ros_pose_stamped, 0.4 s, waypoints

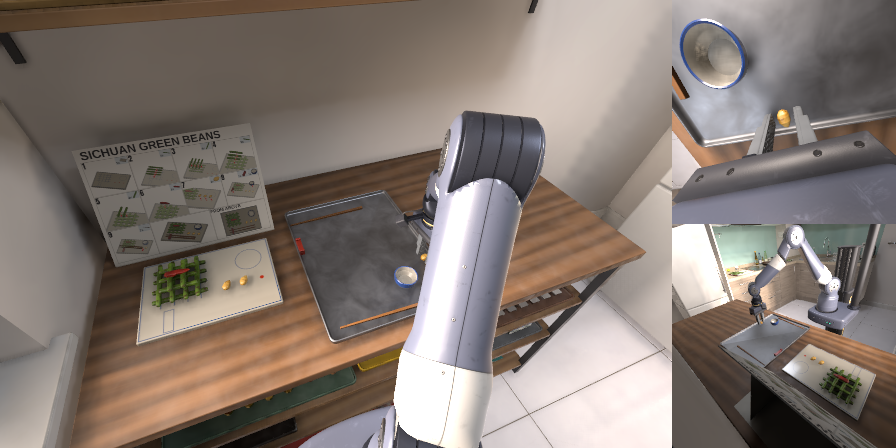R 478 -262 22, -1 0 -100, 99 13 -1, 29. Base. Camera 20 128 674, 68 -21 -70, -30 -95 0
pose: {position: {x: 0.4777, y: -0.2624, z: 0.0217}, orientation: {x: -0.658, y: -0.753, z: 0.002, w: 0.004}}
gripper: {position: 0.0292}
base: {forward: 0.0000, left: 0.0000, turn_left: 0.000}

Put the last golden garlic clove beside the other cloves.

pose: {position: {x: 0.4779, y: -0.2624, z: 0.0195}, orientation: {x: -0.658, y: -0.753, z: 0.000, w: 0.001}}
gripper: {position: 0.0232}
base: {forward: 0.0001, left: 0.0001, turn_left: 0.000}
